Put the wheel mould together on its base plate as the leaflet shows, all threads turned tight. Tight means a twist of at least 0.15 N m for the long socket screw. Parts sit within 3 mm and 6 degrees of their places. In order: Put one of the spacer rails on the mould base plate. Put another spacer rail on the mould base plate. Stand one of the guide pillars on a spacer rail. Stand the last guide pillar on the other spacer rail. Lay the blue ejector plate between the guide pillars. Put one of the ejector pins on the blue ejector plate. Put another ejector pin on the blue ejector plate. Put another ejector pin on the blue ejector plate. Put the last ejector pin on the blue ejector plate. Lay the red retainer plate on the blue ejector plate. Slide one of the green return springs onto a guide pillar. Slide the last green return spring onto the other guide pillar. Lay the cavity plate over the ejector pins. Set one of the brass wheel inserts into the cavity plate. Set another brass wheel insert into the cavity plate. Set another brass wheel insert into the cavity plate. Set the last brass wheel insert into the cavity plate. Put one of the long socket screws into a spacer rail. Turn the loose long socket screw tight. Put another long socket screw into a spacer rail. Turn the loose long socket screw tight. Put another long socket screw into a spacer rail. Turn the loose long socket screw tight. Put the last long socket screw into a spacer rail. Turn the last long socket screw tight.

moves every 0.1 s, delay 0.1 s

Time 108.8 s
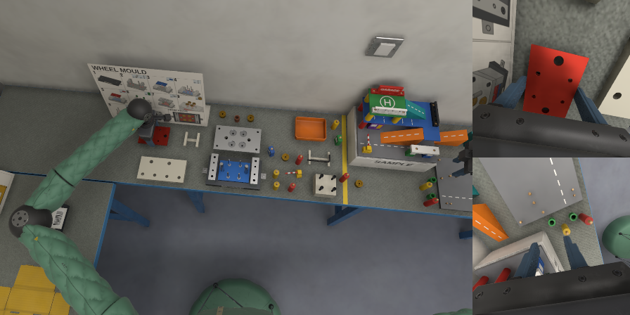C569 R696772343500600500474500404044e692747220 L410808389500600500491500400084e336752286

L500476499
L500463499
L501452499
L504450497e507482507
L512454493e509481509
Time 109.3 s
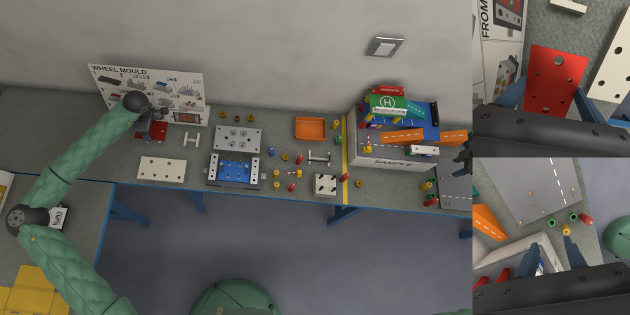C569 R696772343500600500474500404044e692747220 L411793389500600500491500400084e336748286

L522465488
L532478483
L541488479
L547494477
L549497476
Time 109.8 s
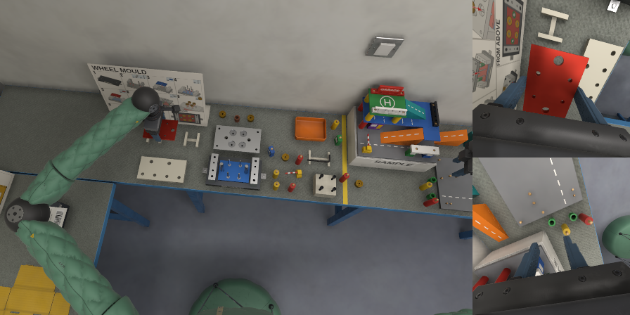C569 R696772343500600500474500404044e692747220 L426780381500600500491500400084e339741289

L550498475e519498518
L549499474e521497519
L549498475e524498521
L548498475e524500521
L549498475e528499523
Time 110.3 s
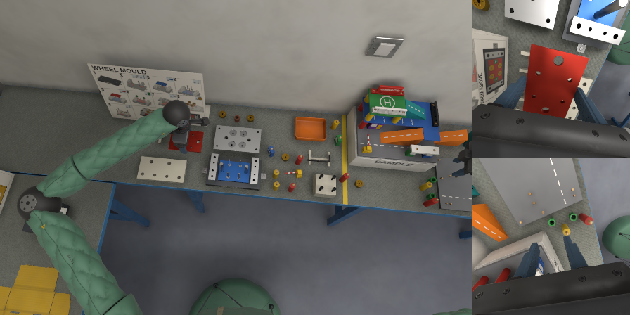C569 R696772343500600500474500404044e692747220 L453780369500600500491500400084e347739297

L548498476e528498522
L548498476e531499523
L549498475e532500523
L547498476e535499523
L546499477e535499522
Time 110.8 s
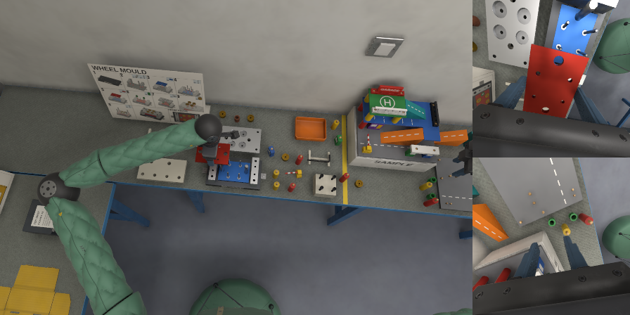C569 R696772343500600500474500404044e692747220 L479780357500600500491500400084e361738307

L539500480e532500519
L531501483e526501515
L520505488
L509507494
L503507497
